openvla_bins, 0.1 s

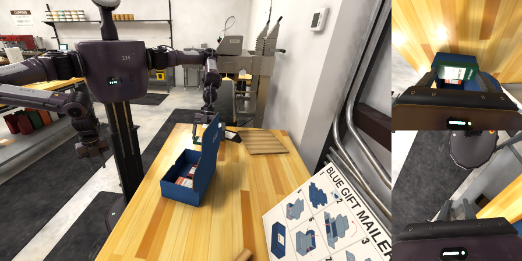R -410 152 798, 1 89 46, 83 -26 49, 30. L 40 41 927, -13 99 7, 94 15 -29, 93. Base. Camera 596, 0 -89 -46

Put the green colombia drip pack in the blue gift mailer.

128 128 128 128 128 128 69 120 138 110 128 129 128 204 128 128 128
